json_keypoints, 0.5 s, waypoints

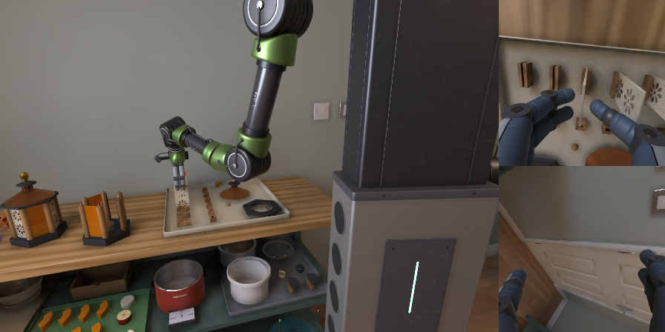R 476 -258 247, 84 -8 -54, 53 -5 84, 126, tips 0 -75 146, 12 74 147, -12 74 147. L 413 577 118, -8 -2 -100, 96 26 -8, 17, tips 0 18 145, 12 -17 146, -12 -17 146. Base. Camera -594 288 487, 96 1 -29, 0 -100 -3
{"right": {"points": [375.1, -248.4, 311.2, 437.1, -254.3, 185.3, 514.9, -262.1, 308.6], "thumb": [0.0, -74.9, 145.6], "index": [11.5, 73.7, 146.7], "middle": [-11.5, 73.7, 146.7]}, "left": {"points": [421.6, 579.4, 237.2, 430.5, 581.8, 116.1, 394.6, 572.2, 119.0], "thumb": [0.0, 17.9, 144.8], "index": [11.5, -16.5, 146.3], "middle": [-11.5, -16.6, 146.4]}, "base": [0.0, 0.0, 0.000]}

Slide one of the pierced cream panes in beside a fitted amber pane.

{"right": {"points": [375.2, -248.6, 311.1, 437.1, -254.5, 185.2, 515.0, -262.4, 308.6], "index": [11.5, 73.6, 146.8], "middle": [-11.5, 73.6, 146.8]}, "left": {"points": [422.1, 579.2, 231.8, 427.7, 580.9, 111.0, 398.8, 573.1, 113.3], "thumb": [0.0, 15.3, 144.5], "index": [11.5, -12.0, 146.9], "middle": [-11.5, -12.8, 146.9]}}
